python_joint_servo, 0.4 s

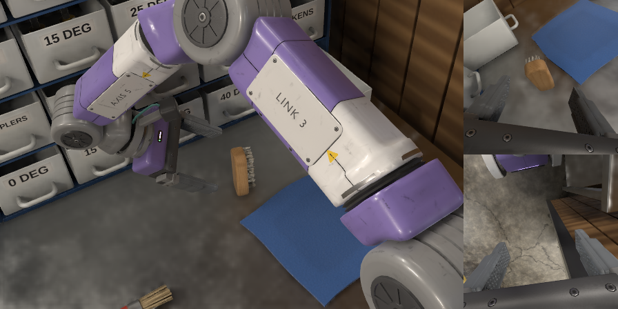R joints -41 34 -1 106 -18 54 52, 356 70 210, 0 0 -100, 0 100 0, 94. L joints 95 43 -30 82 61 93 -12, -1 604 95, 75 -18 -63, -52 -75 -40, 85. Torso joints 301. Camera -236 20 729, 30 64 -71, 87 -49 -7
right.servo_j([-0.714, 0.591, -0.020, 1.857, -0.315, 0.948, 0.914])
right.gripper.move(0.094)
left.servo_j([1.649, 0.743, -0.519, 1.433, 1.062, 1.632, -0.203])
left.gripper.move(0.085)
torso.move(0.301)

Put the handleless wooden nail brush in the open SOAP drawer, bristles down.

left.servo_j([1.808, 0.962, -0.345, 1.204, 1.121, 1.850, 0.224])
left.gripper.move(0.060)
